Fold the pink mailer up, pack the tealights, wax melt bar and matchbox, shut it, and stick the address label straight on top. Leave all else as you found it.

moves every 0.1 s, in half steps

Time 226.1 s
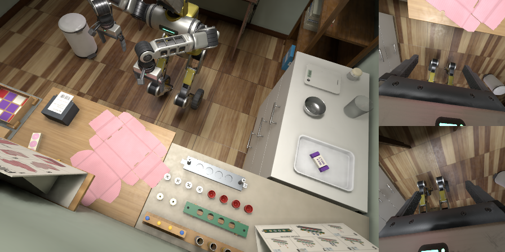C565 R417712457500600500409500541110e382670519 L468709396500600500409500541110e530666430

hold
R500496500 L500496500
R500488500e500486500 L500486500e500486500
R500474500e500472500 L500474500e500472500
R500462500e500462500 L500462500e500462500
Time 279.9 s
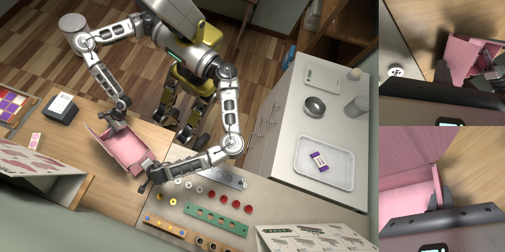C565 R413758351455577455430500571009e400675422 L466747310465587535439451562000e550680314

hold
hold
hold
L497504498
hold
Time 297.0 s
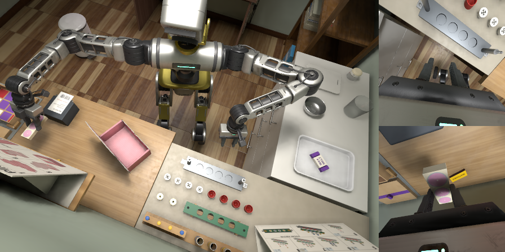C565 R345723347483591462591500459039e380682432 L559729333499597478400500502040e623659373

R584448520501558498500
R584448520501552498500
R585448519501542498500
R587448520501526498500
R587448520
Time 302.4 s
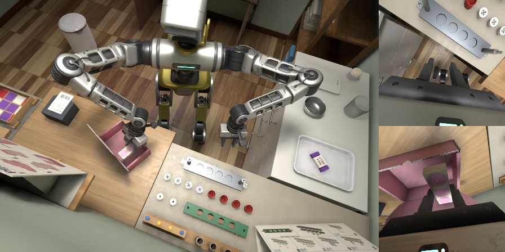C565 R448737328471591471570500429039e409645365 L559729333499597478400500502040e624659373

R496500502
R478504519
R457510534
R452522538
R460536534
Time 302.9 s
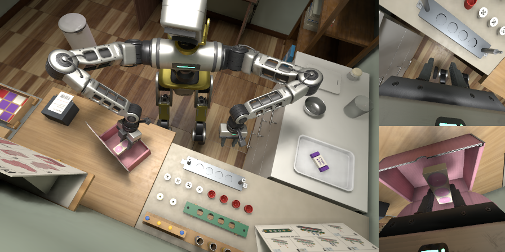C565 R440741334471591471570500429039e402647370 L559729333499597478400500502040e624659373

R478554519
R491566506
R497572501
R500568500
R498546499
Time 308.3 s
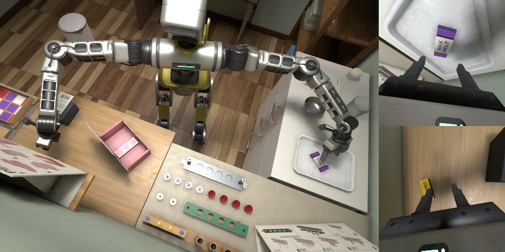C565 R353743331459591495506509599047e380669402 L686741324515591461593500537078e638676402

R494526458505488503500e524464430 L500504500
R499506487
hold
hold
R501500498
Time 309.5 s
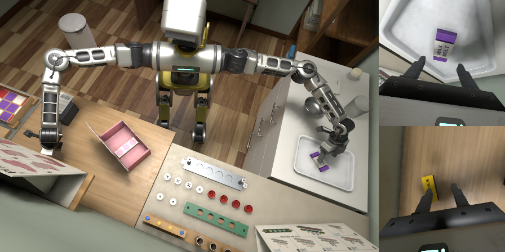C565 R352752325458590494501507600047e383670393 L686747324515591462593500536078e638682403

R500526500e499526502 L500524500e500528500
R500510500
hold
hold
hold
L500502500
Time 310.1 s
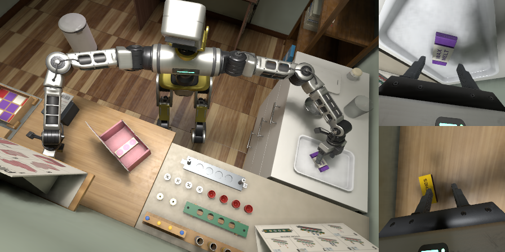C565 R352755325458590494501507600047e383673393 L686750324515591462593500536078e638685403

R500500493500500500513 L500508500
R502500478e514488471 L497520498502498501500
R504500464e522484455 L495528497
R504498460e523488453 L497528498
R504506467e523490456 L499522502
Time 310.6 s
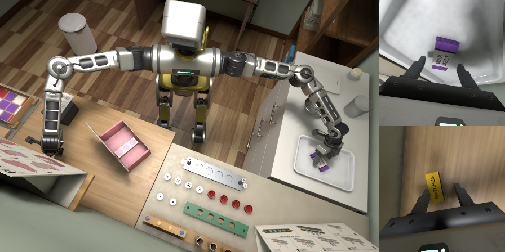C565 R353755319458590495501507600060e387671385 L685755323515592463593500537078e637686401

R503516473e521498459 L499518502
R502524482e517504470 L500518500
R501524491e510508480 L501514498
R499518497e506504490 L500508500
Re503500495
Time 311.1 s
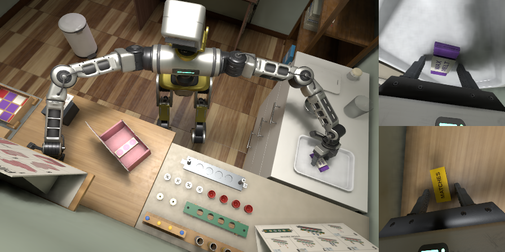C565 R353760315458590494501507600060e391672377 L685759323515592463593500537078e637686399

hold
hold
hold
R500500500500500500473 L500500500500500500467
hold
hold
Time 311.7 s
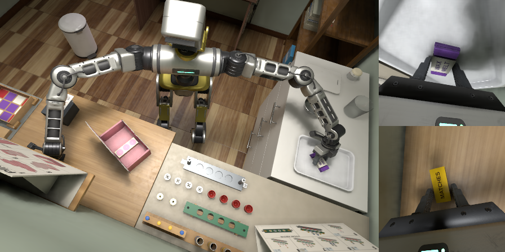C565 R353760315458590494501507600036e391671377 L685759323515591462593500537047e637686400

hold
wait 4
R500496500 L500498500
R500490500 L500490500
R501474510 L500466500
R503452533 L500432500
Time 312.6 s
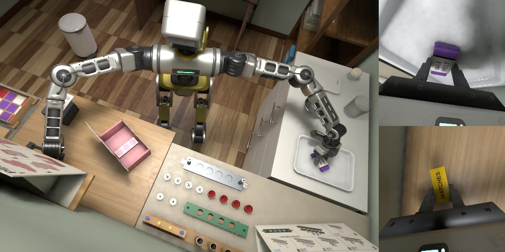C565 R353757316458590494501507600035e390670379 L685756323515592463593500537048e637686401

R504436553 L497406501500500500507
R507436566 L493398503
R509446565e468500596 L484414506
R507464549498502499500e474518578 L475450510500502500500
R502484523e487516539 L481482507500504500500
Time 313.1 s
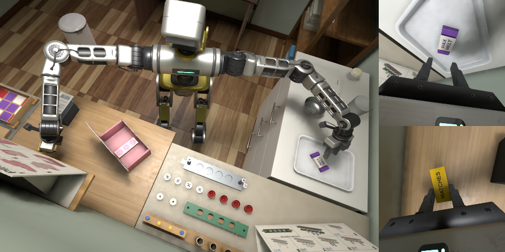C565 R355743330458590493501508600035e382667401 L682735325515591462593500537045e638686408

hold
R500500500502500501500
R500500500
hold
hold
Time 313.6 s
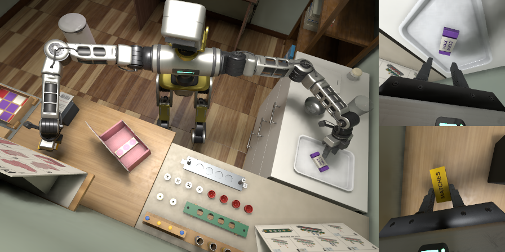C565 R355742331458590494501508600035e382667402 L681734325514591462593500536045e638686409

R500490512497500498500e489526529 L506514499500498500533
R499482523493498496500e479562563 L508530498
R509482520492494495500e478610564 L508536498500498500500
R509480520490496496500e492654554 L509540496500498500500
R501472532489498495500 L512554496500496500500
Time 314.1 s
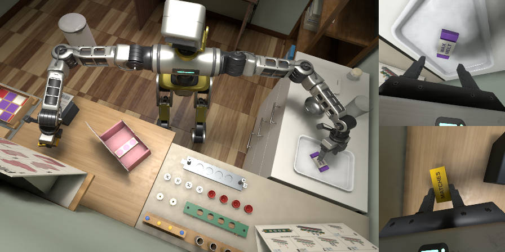C565 R357738334461591486499514599035e378689414 L683742324515591462593500537078e638686407

R494464551487500494500 L511564498
R496456547485498493500 L507566500498498499500
R495456544485496493500 L504560500
R494456543485496493500 L503546499
R497464538488496492500 L501530498
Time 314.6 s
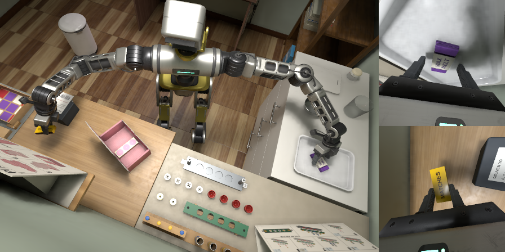C565 R355727347468591473498528596035e384713423 L685757324516591462592500539078e637687402

R499480521 L500516500
R498494506
hold
hold
L500500500500500500465
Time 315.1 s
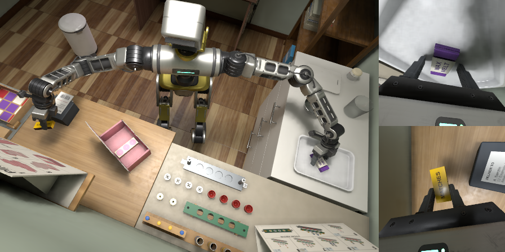C565 R355725349470591471497530595035e384714424 L685759324516591462592500539076e637687401

hold
hold
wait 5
L500498500
L500490500
L500472500
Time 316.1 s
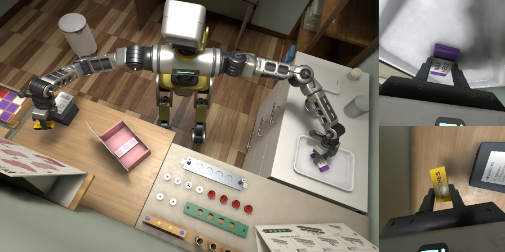C565 R355725349470591471497530595035e384714424 L685758324516591462592500539048e637687402

L498440499
L497412501
L493400503
L481406507502502501500
L454428513502508501500
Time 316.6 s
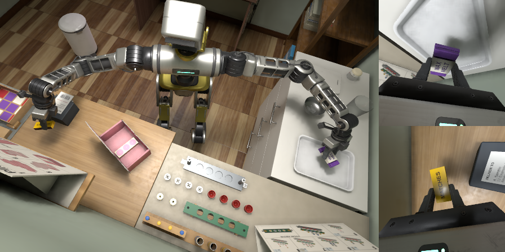C565 R355725349470591471497530595035e384714424 L682735325515591462593500538048e638686408

L426452519500512500500
L411474524500514500500
L403488526500516500500e497526550
L400496526500518500500
L398496525499518502500
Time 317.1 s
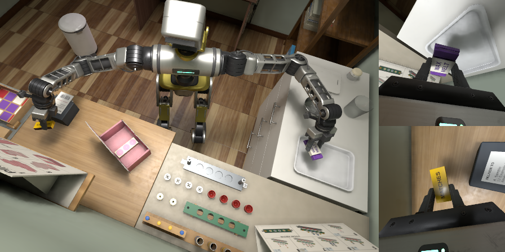C565 R355725349470591471497530595035e384714424 L658730331511591460597499524048e638691422

R500500500 L399496528501518503500
L399496528501518503500e493516533
L397498527502516501500e494516525
L398498525502516501500e495512523
L398496525501518503500e495508518
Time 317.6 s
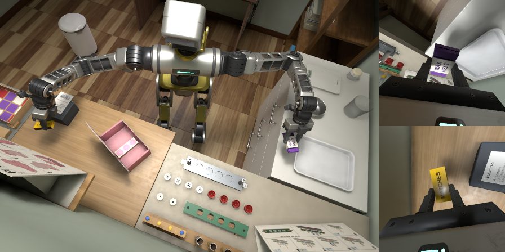C565 R355724349470591471497530595035e384714424 L631728338505591459600499510048e636695430

L399496528501518503500e496508514
L399496528501518503500
L411496524502514501500
L449498513502508501500
L483500504
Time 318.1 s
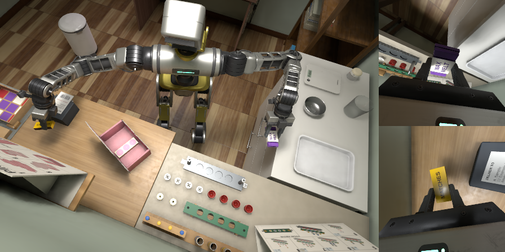C565 R355725349470591471497530595035e384714424 L611727344500591459600499498048e636695432

hold
hold
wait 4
B502500497
B503500496
hold
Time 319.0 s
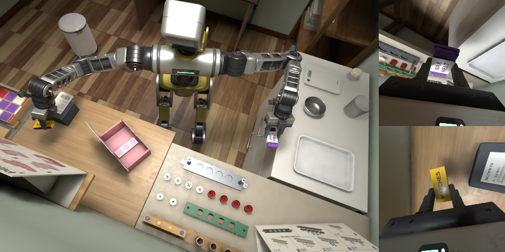C565 R354725350470591471498530595035e384714425 L611727343499591459600500498048e636695430

hold
hold
hold
hold
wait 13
B500500498
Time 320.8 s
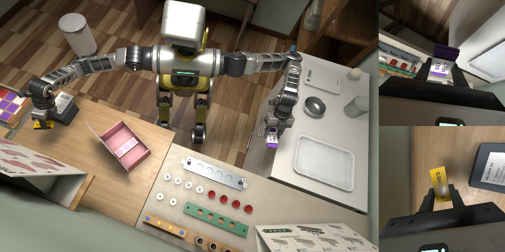C565 R354724350470591471498530595035e384714424 L611727342499591459600500498048e636695430

B500500493
B500500484
B499500475
R499500502 B499500466
L498500499 B499500458
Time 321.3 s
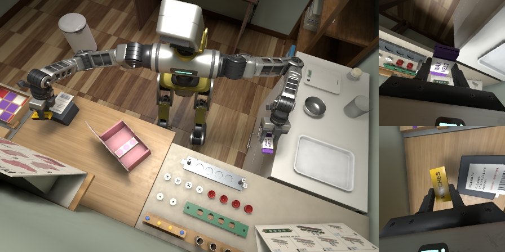C565 R348724364467591474506530595035e385714433 L603727334496591460599500489048e636695421

R499500502 B500500450
R499500502 B499500443
B499500436
L500498500 B499500431
L498498499 B499500426
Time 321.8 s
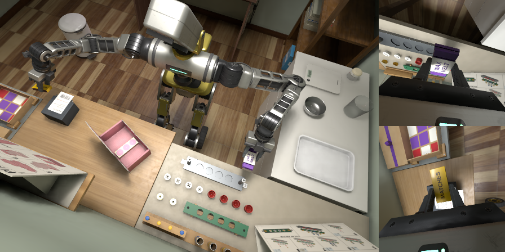C565 R338724403462591482528530591035e389714461 L579727315487591462594500467048e631695394

R500500500 B498500422
R501500503 B498500419
B499500418
B499500417
B499500417
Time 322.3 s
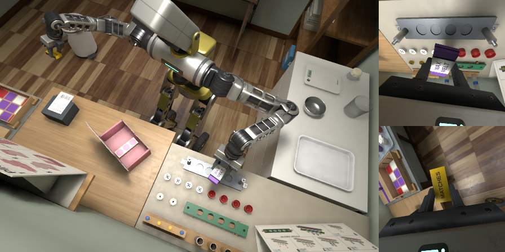C565 R339724456459591494554530579035e405715496 L542727300476591468580500440048e616695359

B498500418
B498501420
B499501423
B499500427
R498500499 L500500500 B499500433
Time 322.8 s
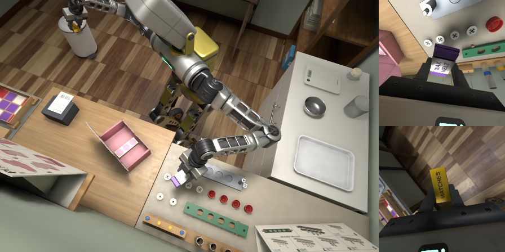C565 R354724504458591506574530560035e429715523 L505727296468591476559500420048e592695332

B499500438
B499500445
B499500452
R498500499 B499500460
L503500499 B500500468
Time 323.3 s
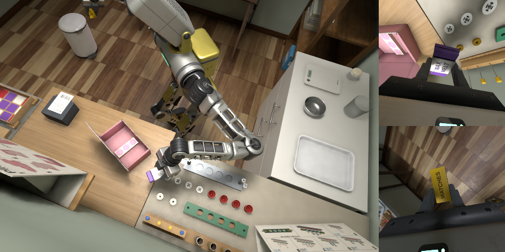C565 R371724531460591513584530546035e450714538 L481727300464591482544500410048e572695318

B500500477
B500500486
R499500497 L503500499 B498500495
B489500500
B475500501
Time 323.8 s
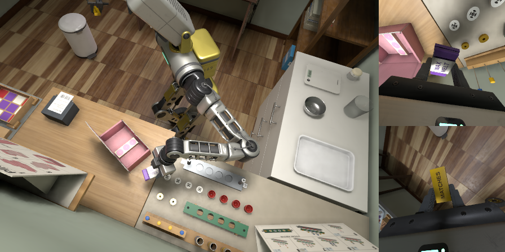C565 R376725536461591515585530543035e456714541 L480727301463592484541500409048e569695316

B465500500
B465500499
B477500500
B493500504
B501500515
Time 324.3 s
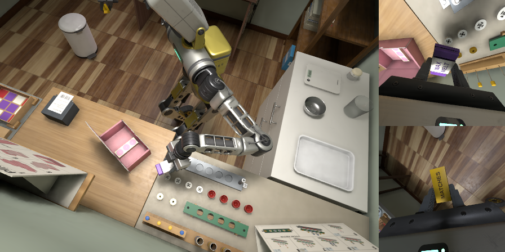C565 R387724540460591514585530543035e468714546 L492727306463591483541500409048e582695322

B503500531
R501498498 L503498499 B501500547
R499498497 B500500559
L503500499 B499500567
R498500499 B500500570
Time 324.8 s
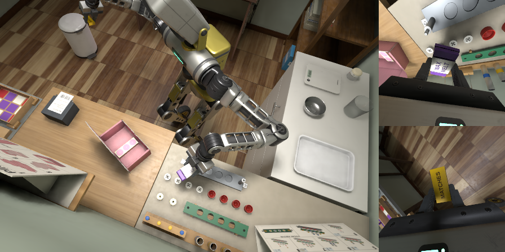C565 R368724510459591506575530559035e449714534 L518727302467591476559500419048e600695334

B500500567
B500500560
B500500549
B500500535
R501500503 L497500501 B500500518
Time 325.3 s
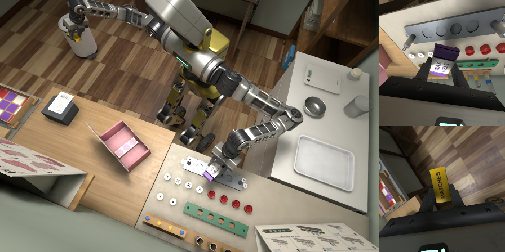C565 R357724480458591499563530572035e430714517 L543727304472591471572500431048e619696352

hold
R502500504 L497500501
L498500499
R500500500
hold
hold
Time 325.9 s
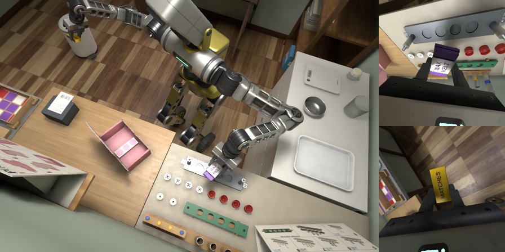C565 R357724481458591499562530572035e429714516 L542727304472591471573500431048e620695352

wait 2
R499502497
R501504491500498500500
R501506487
R500508481500496500500e495506492
R502512475502494501500e494506491
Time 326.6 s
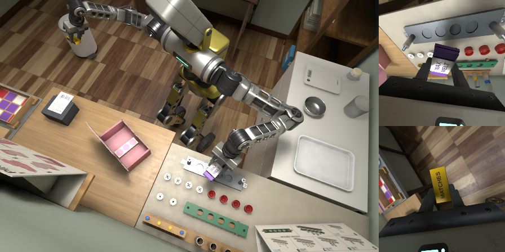C565 R357726477458591498561530574035e429714516 L542727304472591470573500431048e620695352

R502514471503494499500e494504491
R503514466501492498500e490504489
R502514459501492498500e489504488
R506516454500490500500e489502488
R505514451502490501500e487500487
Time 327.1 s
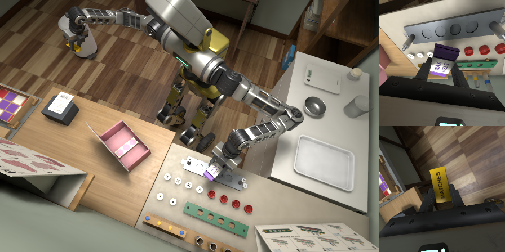C565 R358730467459591496555528578035e426715513 L542727304472591470573500431048e620695352

R506514449503490499500e485500483
R507512445503490499500e481498481
R508510443500488500500e481498481
R509510442500488500500e481498481
R512508441501488498500e479496477
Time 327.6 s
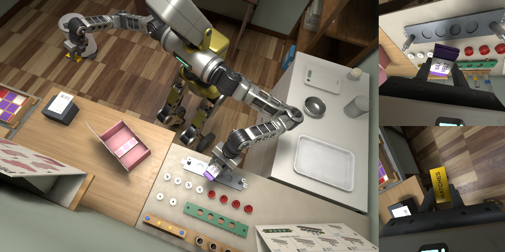C565 R360733452460591494547526584035e422715508 L542727304472591470573500431048e620695352

R513506439503486499500e478498474
R514502438502486501500e477500469
R515500436500486500500e478504464
R517498433501486498500e476506459
R520498427503484499500
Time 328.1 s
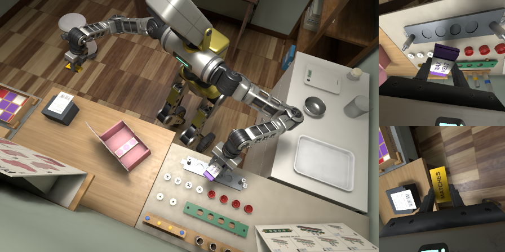C565 R364733435461592491536524590035e415715499 L542727304472591470573500431048e620695352

R523494422502482501500
R530490415502480501500
R535486408503476499500e474500433
R542480401503474499500e472492428
R549474396503472499500e473488419
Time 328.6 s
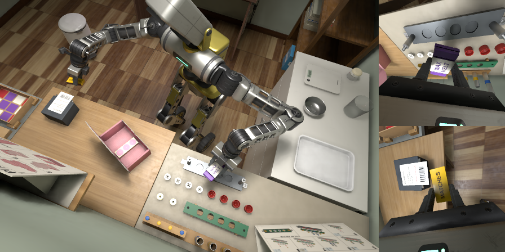C565 R374730411463592486516522596035e408715482 L542727304472591470573500431048e620695352

R560468391503470502500e476482411
R570462386503466502500e479472406
R582456382503462502500e483462399
R596450383503458502500e489450394
R610444387503456502500e496444398
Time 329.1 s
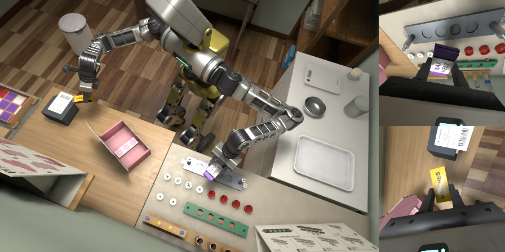C565 R396718380467592478482517597035e403707456 L542727303472591470573500431048e620695352

R622444395503454502500e503432402
R631446406503452502500e510426409
R637452419504452505500e519420415
R642462434504452505500e524414425
R639474449502456504500e527410443
